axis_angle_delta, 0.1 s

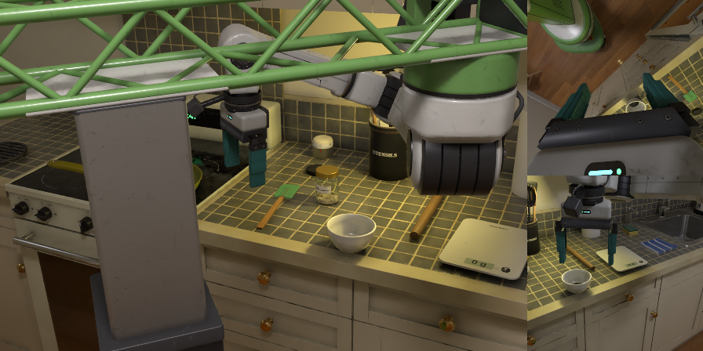R 137 376 294, -3 2 -100, -18 98 2, 94. Camera -144 -704 783, 26 87 -41, 95 -30 -4

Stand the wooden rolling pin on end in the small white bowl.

gripper: 6.0
